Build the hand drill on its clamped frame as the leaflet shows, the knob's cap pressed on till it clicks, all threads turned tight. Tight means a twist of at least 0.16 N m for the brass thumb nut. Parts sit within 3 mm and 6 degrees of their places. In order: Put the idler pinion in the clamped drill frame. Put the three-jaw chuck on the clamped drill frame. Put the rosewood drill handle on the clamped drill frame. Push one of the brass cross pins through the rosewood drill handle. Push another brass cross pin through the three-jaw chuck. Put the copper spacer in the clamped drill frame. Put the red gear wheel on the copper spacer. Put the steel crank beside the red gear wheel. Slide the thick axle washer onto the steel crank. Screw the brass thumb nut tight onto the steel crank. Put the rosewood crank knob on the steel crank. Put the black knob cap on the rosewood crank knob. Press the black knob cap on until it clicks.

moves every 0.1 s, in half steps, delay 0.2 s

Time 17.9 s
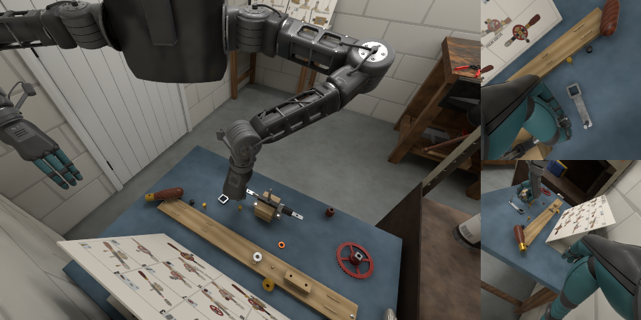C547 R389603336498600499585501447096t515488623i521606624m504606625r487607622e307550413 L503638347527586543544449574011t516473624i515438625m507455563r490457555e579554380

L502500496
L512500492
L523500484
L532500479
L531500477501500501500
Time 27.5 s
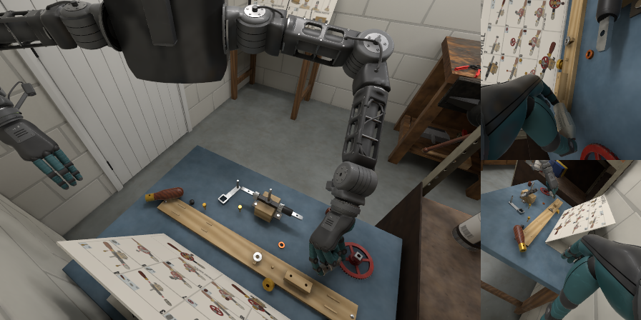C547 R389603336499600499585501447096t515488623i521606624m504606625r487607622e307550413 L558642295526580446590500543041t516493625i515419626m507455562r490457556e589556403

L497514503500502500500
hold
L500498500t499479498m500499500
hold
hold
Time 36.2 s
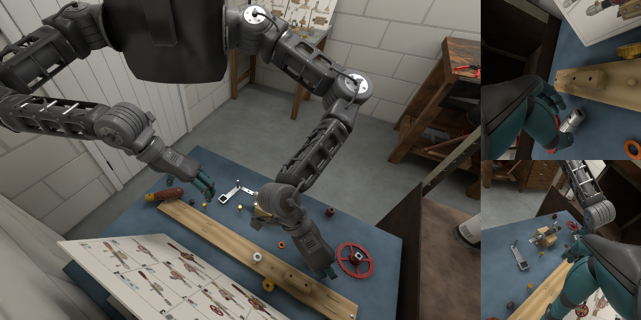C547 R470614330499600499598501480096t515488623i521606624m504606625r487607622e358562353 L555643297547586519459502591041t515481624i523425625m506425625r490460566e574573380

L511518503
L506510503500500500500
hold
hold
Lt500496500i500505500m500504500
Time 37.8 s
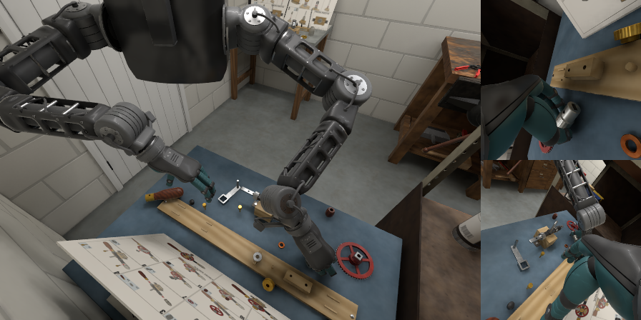C547 R470614330499600499598501480096t515488623i521606624m504606625r487607622e358562353 L557647298547586518459503591026t515475624i524434625m506435626r490460566e575574381

Lr500500497
Lt502475492i498514496m499511496r500500497
hold
Lr500500497
hold
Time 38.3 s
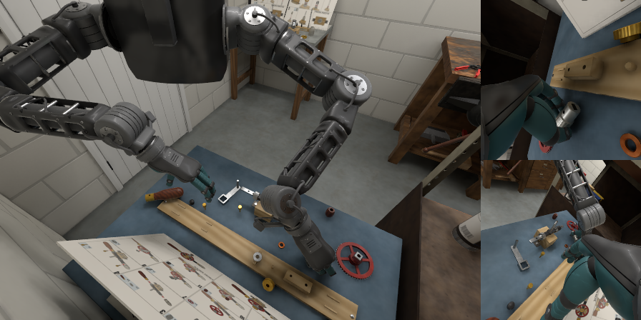C547 R470614330499600499598501480096t515488623i521606624m504606625r487607622e358562353 L557647298547586518459503591022t515473624i523436625m506435625r490460561e575574381

L500498500r500499497
L501484504500506500500
L501468510500516500500
L504462519500534500500i498514495r500499498
L505466528503550500500e547454560
L506474536503558500500e548448570
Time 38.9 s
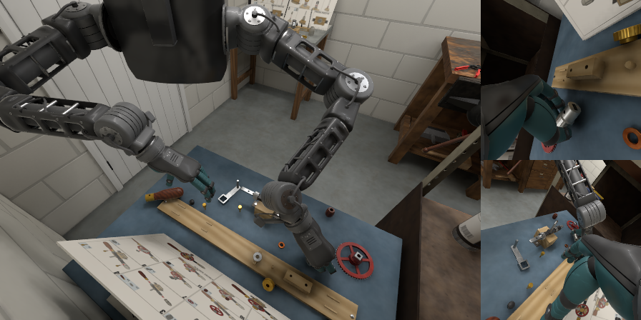C547 R469614330499600499598501480096t515488623i521606624m504606625r487607622e358562353 L557643299549586514467503594022t515473624i524436626m506436625r490459557e579571386

L506480536503560500500
L504484534503560500500
L506486536503560500500
L507486540503560500500
L508490544501556501500
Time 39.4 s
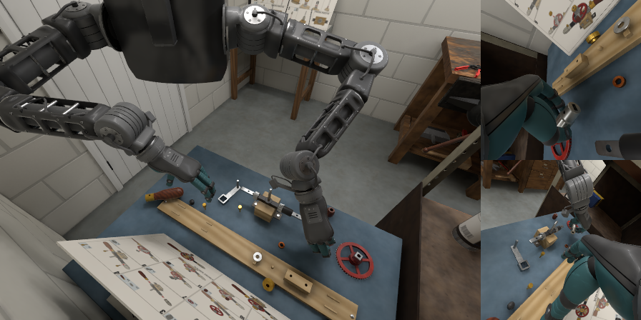C547 R470614330499600499598501480096t515488623i521606624m504606625r487607622e358562353 L558637307550586490518501598022t515473624i524436626m506436625r490458556e589559404

L500500541501540501500
L492512532500522500500
L488510517
L497504506500502500500
hold
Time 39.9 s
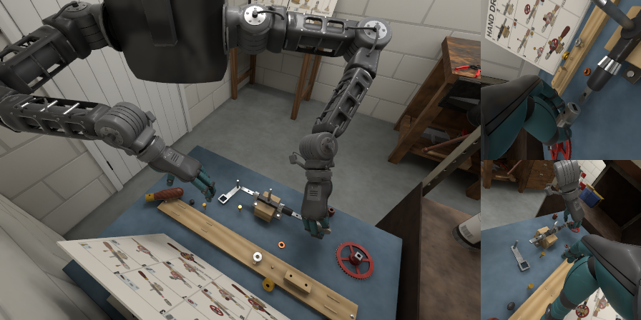C547 R470614330499600499598501480096t515488623i521606624m504606625r487607622e358562353 L557638316543586474551500586022t515473624i524436626m506436625r490458556e592552416

hold
hold
L499498499
hold
L497496497501498501500
L497496497
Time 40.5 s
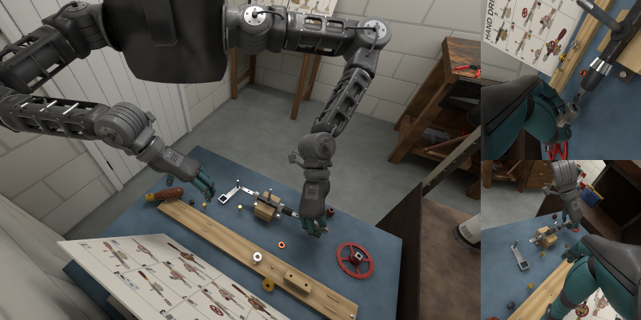C547 R470614330499600499598501480096t515488623i521606624m504606625r487607622e358562353 L557638316543587474552500586022t515473624i524436626m506436625r490458556e592552416

L497496497
L497498500
L493498504
L490498507
L490498507
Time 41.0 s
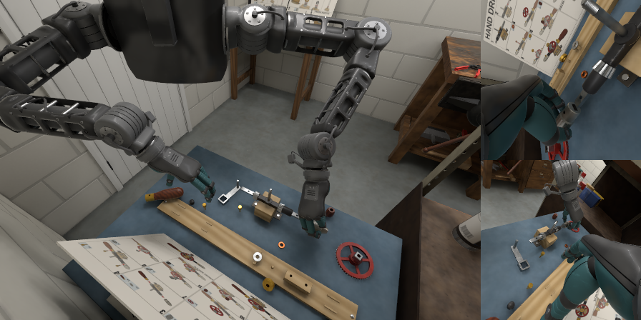C547 R470614330499600499598501480096t515488623i521606624m504606625r487607622e358562353 L556637316543587475551499586022t515473624i524436626m506436625r490458556e592552415

L493500504
hold
hold
hold
L488498508
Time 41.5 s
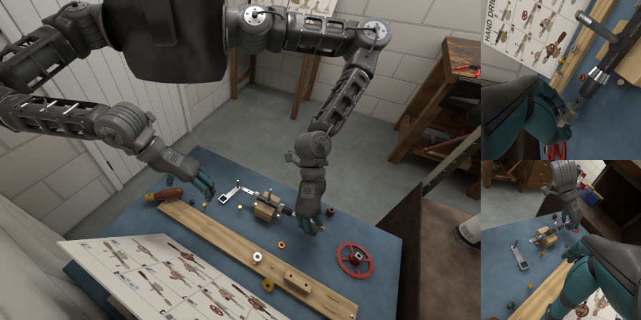C547 R470614330499600499598501480096t515488623i521606624m504606625r487607622e358562353 L554637317543587475551499586022t515473624i524437626m506436625r490458556e592552415

L478498515t504475491i498514495m500510496r500499500
L474500516
L477500513
L483498511501500501500
L488498508
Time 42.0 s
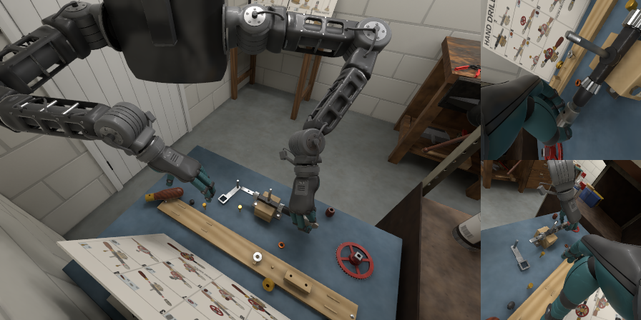C547 R470614330499600499598501480096t515488623i521606624m504606625r487607622e358562353 L550637320543587475551499586022t516473624i524436626m506436625r490457556e592553415

hold
L496500501
hold
hold
Lt502481495i498512497m500507498
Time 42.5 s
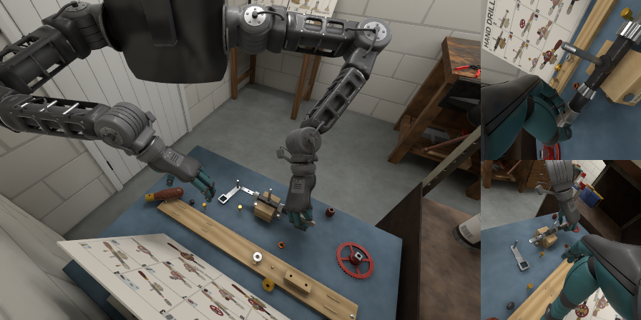C547 R470614330499600499598501480096t515488623i521606624m504606625r487607622e358562353 L549637321543587476551499586022t515473624i524436626m506436625r490457556e592553415

Lt501494499i499504499m500503499
Lt500501500i500499500m500499500
Lt500503500i500497500m500497500
Lt500504500i500495500m500495500
Lt500506500i500491500m500492500r500502504
Lt500504500i500493500m500495500r500503506
Lt500501500i500497500m500497500r500503507
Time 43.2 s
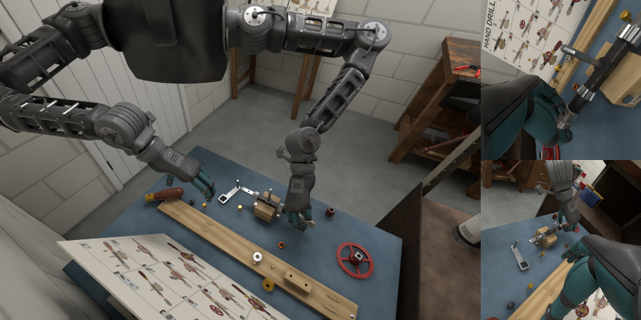C547 R470614330499600499598501480096t515488623i521606624m504606625r487607622e358562353 L548637321542587476551499586033t515478624i524430626m506430625r490458557e592553415

Lr500501506
hold
hold
Lr500500501
Ri501500500r500492501
Ri502500500m501500500r500462496
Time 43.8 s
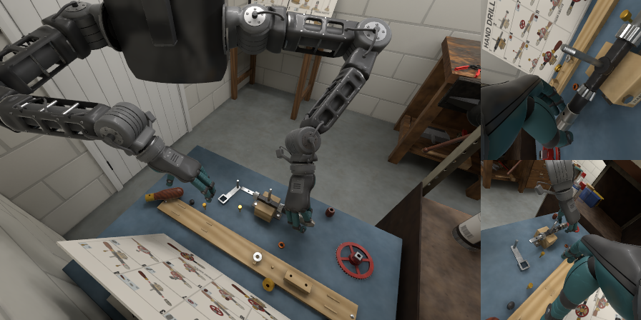C547 R470614330499600499598501480096t515488623i521606624m504606625r487607622e358562353 L548637321542587476551499586037t515479624i524427626m506427625r490460565e592553415

Rm502500500r502437471
Ri502500500m502500500r502446450
Rr503472453
Rr501495472
Rr500500491
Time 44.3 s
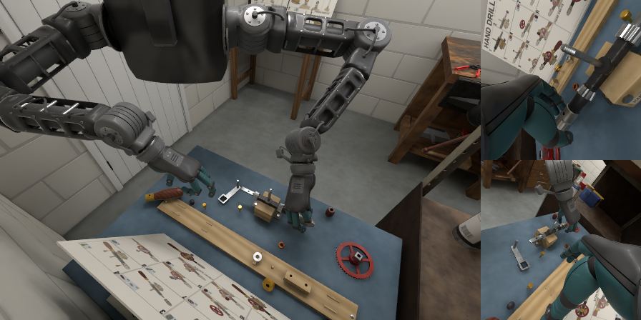C547 R470614330499600499598501480096t515488623i524605624m506606625r490540577e358562353 L548637321542587476551499586037t515479624i524427626m507427625r490460566e592553415

Rr500500496
R494504505500502500500t500501500m500499500r500500498 L494490503
R484510512500504500500 L486474508
R471518522500516497500t500511501i500485501m500488500 L491454522503498503500
R461522528497532494500t500515501m500488500 L511440544508496512500
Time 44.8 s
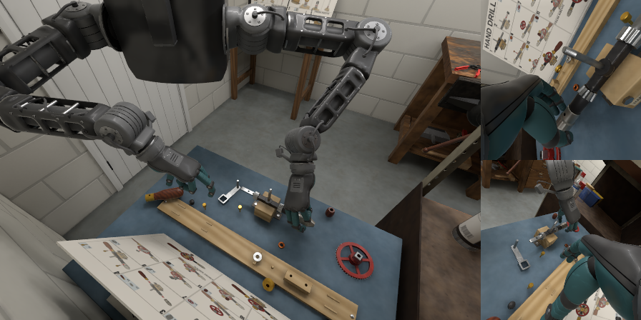C547 R469614331499600499598501480096t515488623i524605624m506606625r490540567e357562353 L548636321542587476551499586037t515479624i524427626m507427625r490460566e592552415

R462524530495542491500t500514501i500487500m500488500 L533440556513492523500
R469520526495542491500t500512500i500490500m500488500 L549450556517488533500
R475516520496538493500t500513500i500488500m500488500 L556460549520486539500e490446583
R478514518495538494500t500507500i500494500m500488500 L559464549520486539500
R477514519495538494500t500505500i500495500m500495500 L561464547517488536500e482458569
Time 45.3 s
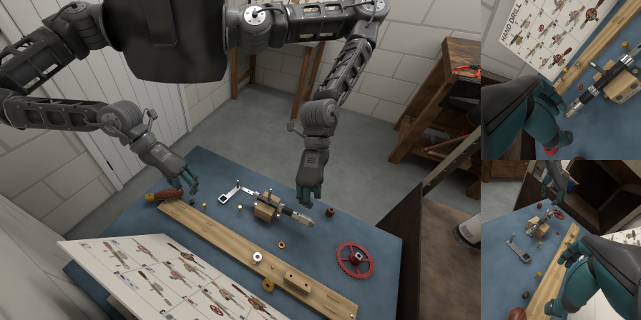C547 R460619337504600495587494452066t515506624i524586626m506588625r490540566e347568360 L553623333527595487545499589037t515479624i524427626m506427625r490460566e592541430

R477516519493540493500t500503500m500496500 L558466547513488532500e481476564
R475516520492546494500t500508499i500495499m500497499r500500499 L547472541508492523500e482484555
R472520523490550495500t500502500i500499500m500498500r500500499 L536480532504496513500
R471522524490552495500t500509499i499495499m500495499e512546516 L521490519503500506500
R468526524490552495500t500498500i500501500m500500501r500500501e518548516
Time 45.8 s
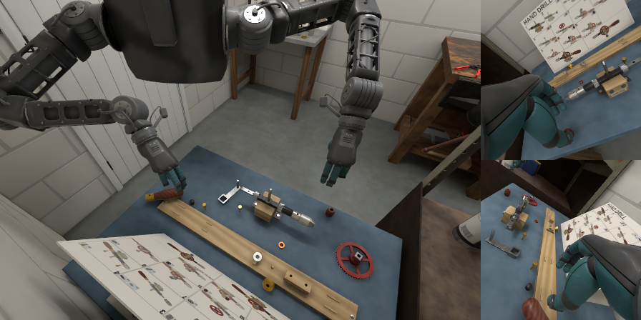C547 R453623342507599485559484421045t515517624i524577625m506578625r490540566e343580367 L567614346501600500536500593037t515479624i524427626m506427625r490460566e587531450

R465532524489548497500i500501500m500501500r500500501e519550521
R468540524490542498500e516546520
R478542512494526500500 L500500500
R492536500497512503500
R496522496
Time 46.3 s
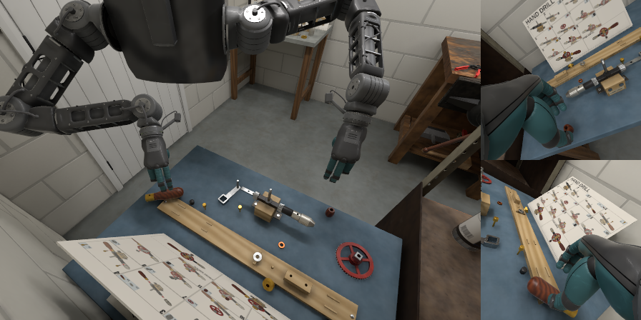C547 R446632348503597475524475406047t515516624i524578625m506578625r490540566e346591372 L567614347500600500537500593037t515479624i524427626m506427625r490460566e587531451

hold
hold
hold
R500512494501500499500
R500524492502500496500
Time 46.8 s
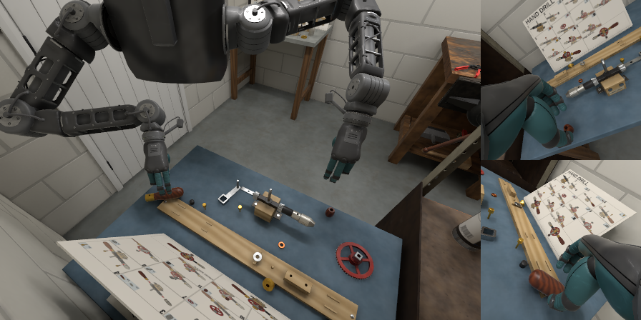C547 R445634347501597475523475406048t515516624i524578625m506579625r490540566e347592373 L567614347500600500537500593037t515479624i524427626m506427625r490460566e587531451

R500530492
R500528492
R502526493
R502522496
R499514499
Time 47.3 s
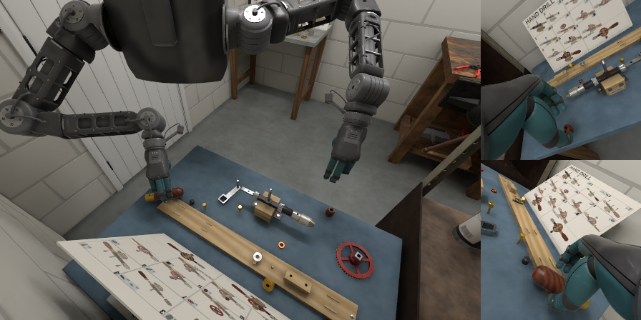C547 R445640345503597475523475406048t515516624i524578625m506579625r490540566e346593374 L567613347500600500537500593037t515479624i524427626m506427625r490460566e587531451

R499504499
hold
Rt500505500i500495500m500495500
hold
hold
Rt500503500i500496500m500495500
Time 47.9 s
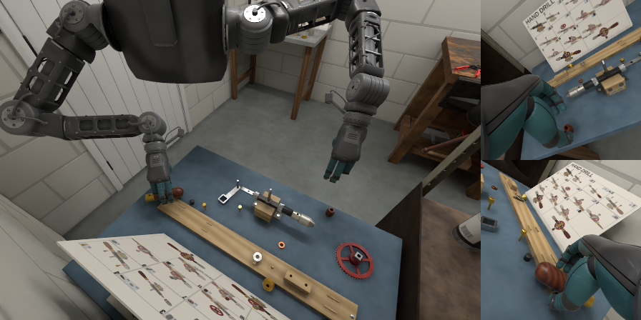C547 R445643345503597475523475406043t515518624i524576625m506576625r490540566e346594375 L567613347500600500537500593037t515479624i524427626m506427625r490460566e587531451

Rt500503500i500496500
Rt500503500i500496500m500496500
Rt500503500i500496500m500495500
Rt500499500i500499500
Rt500504500i500499500m500499500r500500499
Rt501514497i499495499m500496498r500500497
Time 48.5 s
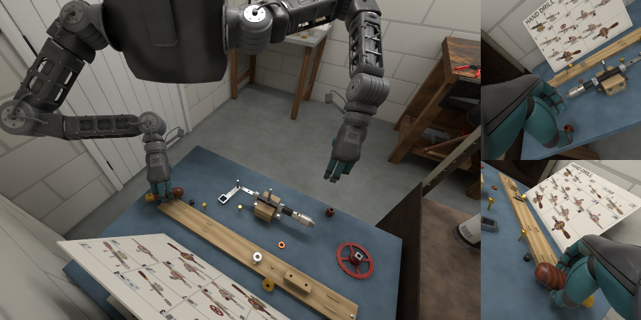C547 R445643345503597475523475406032t515522624i524569625m506569625r490540566e346594375 L567613347500600500537500593037t515479624i524427626m506427625r490460566e587531451

Rt502524494i499490497m500492496
Rt502523493i499489497m500490496r500500497
Rt502523494i499487497m500488496r500500497
hold
Rr500500497
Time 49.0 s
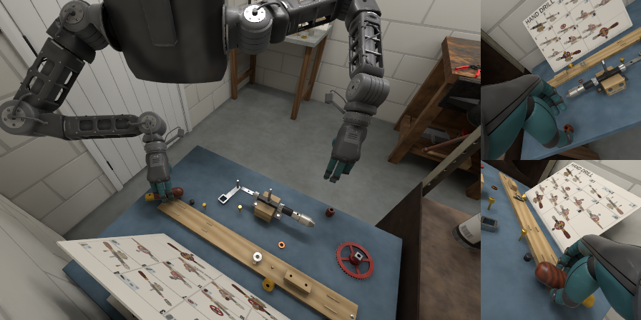C547 R445643345503597475523475406029t515525624i524568625m506569625r490540563e346594375 L567614347500600500537500593037t515479624i524427626m506427625r490460566e587531451

Rt502523493r500501497
hold
R500496500r500501497
R504480502500498500500e502490490
R511464503500490500500e499480484
R527462508500470500500r500501499e492472483
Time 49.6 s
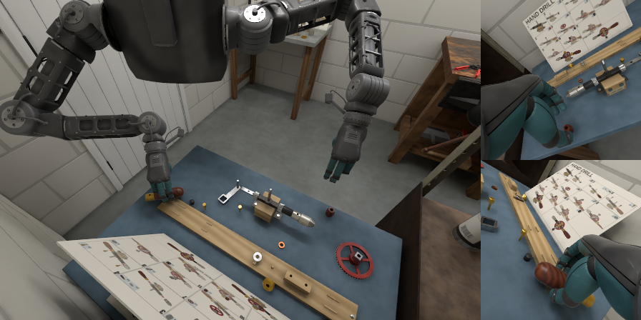C547 R445642345503597475523475406028t515525624i524568625m507568625r490541558e346594374 L567614347500600500537500593037t515479624i524427626m506427625r490460566e587531451

R538470514500450500500e481462485
R539482516500440500500e476456486
R535488514500436500500e474450489
R532492511500434500500e475448488
R529494511501434499500e481442482
